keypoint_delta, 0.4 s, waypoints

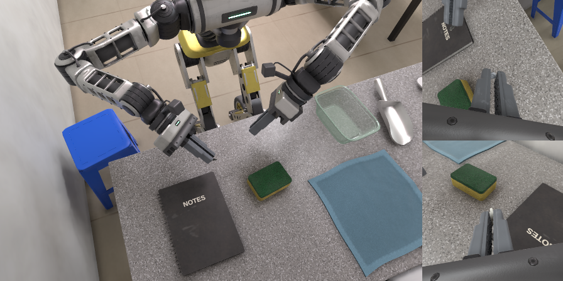R -18 607 302, 76 47 -45, -36 -28 -89, 5. L 99 595 373, -61 75 -26, 23 48 85, 7. Camera 691, -2 87 49, 100 2 0

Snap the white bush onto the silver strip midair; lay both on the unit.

R495500487519485531532483539 L510501501467460471477464484
